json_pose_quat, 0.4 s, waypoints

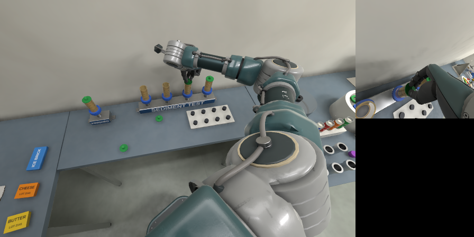R 513 -432 188, -2 -2 -100, 23 -97 2, 6, tips 15 34 124, 24 54 125, 7 56 126, -10 43 56, -22 42 51. Base. Head -38 58. Camera 107 -49 709, 42 -33 -85, -62 -78 0
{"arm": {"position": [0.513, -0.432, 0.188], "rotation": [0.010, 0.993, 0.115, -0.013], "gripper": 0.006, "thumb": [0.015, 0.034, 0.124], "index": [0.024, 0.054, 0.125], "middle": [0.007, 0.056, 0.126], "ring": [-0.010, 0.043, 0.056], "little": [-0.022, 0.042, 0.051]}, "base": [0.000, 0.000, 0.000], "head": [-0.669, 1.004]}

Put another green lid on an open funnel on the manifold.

{"arm": {"position": [0.513, -0.432, 0.186], "rotation": [0.007, 0.993, 0.115, -0.011], "gripper": 0.000, "thumb": [0.014, 0.039, 0.123], "index": [0.023, 0.052, 0.124], "middle": [0.006, 0.051, 0.124], "ring": [-0.011, 0.042, 0.056], "little": [-0.021, 0.041, 0.051]}}
